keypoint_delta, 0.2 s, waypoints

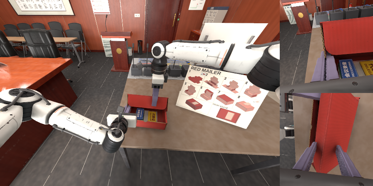R 80 375 359, -1 99 -10, 13 10 99, 55. L -66 433 367, 9 39 92, 100 -3 -9, 2. Base. Head 3 42. Camera 547, 0 67 74, 100 0 0

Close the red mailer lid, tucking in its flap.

R501503499500501505499500496 L500499501523501496477503500 B500500500
